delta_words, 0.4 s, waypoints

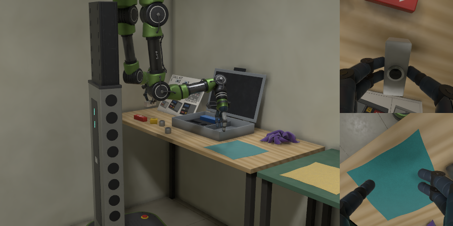R 276 579 2184, 0 100 1, -16 -1 99, 66, tips 0 -42 145, 12 41 147, -12 41 147. L -141 599 2963, -1 100 0, -74 -1 68, 28, tips 0 22 144, 12 -23 146, -12 -23 146. Base. Camera 712, 0 23 97, 100 0 0

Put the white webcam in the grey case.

R right 0 tipaway 1 open 1t500500500i500500500m500500500 L right 100 near 80 cw 33 close 14t500476490i500521492m500521493 B501500500
